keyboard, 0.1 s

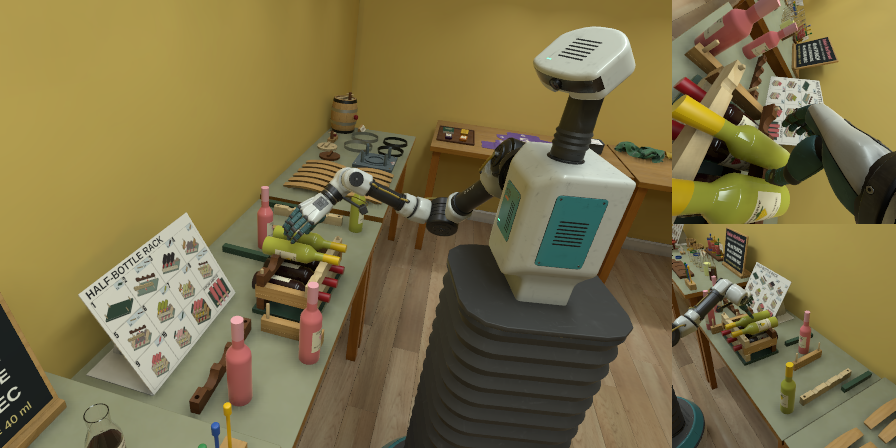R -58 690 1164, -49 87 9, -46 -17 -87, 76, tips 15 1 124, 21 92 126, 4 93 126, -13 93 122, -28 95 107. Base. Camera 902, 4 48 87, 100 -7 0

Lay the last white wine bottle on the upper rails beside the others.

> d2 r2 w2 k3 e2 l2
